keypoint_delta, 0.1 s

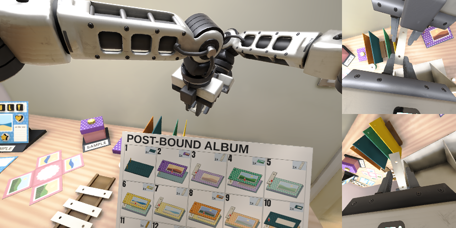R 97 215 423, -38 90 -20, 80 22 -55, 36. L 66 194 371, 7 88 46, 80 22 -55, 23. Base. Camera 1274, 0 49 87, 100 0 0

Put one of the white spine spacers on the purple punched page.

R500500500513503490486496509 L500500500496499503503501498 B500500500
